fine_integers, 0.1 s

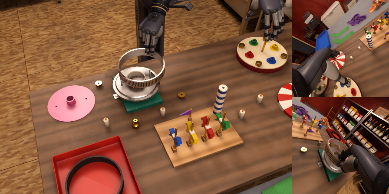R 457 -223 128, 24 -25 -94, 65 -67 35, 0, tips 15 42 124, 23 54 125, 6 54 126, -10 42 56, -22 41 51. L 613 98 248, 0 0 -100, -100 0 0, 96, tips 15 12 123, 21 -106 124, 4 -106 125, -13 -107 122, -28 -104 102. Base. Camera 1233 -533 833, -61 22 -76, 36 93 -2
45671,-22252,12842,26031,10531,1886,0,1468,4170,12354,2309,5450,12526,630,5364,12611,-1007,4225,5601,-2183,4136,5080,61327,9788,24831,22196,-22213,-19,9600,1509,1198,12309,2107,-10565,12424,399,-10619,12530,-1252,-10690,12154,-2812,-10438,10222,0,0,0

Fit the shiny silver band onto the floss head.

45894,-24382,11233,26167,9794,1831,0,2284,8758,9065,1780,2829,11023,360,2571,10614,-1056,4177,5661,-2144,4137,5076,61331,9849,24836,22199,-22211,-16,9600,1509,1198,12309,2107,-10565,12424,400,-10619,12530,-1252,-10690,12154,-2812,-10438,10222,-3,0,0
